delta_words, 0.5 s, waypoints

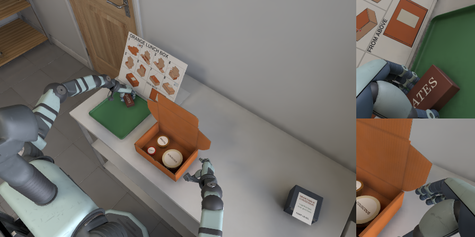R 70 968 423, -48 81 32, 55 0 83, 81, tips 12 -10 103, 18 89 104, 4 90 105, -11 90 102. L -286 1141 933, -1 100 0, -92 -1 -39, 42, tips 13 -11 105, 18 -66 106, 4 -66 105, -11 -66 102. Base. Camera 1166, 0 82 57, 100 0 0

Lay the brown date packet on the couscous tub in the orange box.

R right 0t500501500i500500500m500500500r500500500 L down 1 tipaway 0 close 16t500489498i500504499m500502499r501503499 B500500500
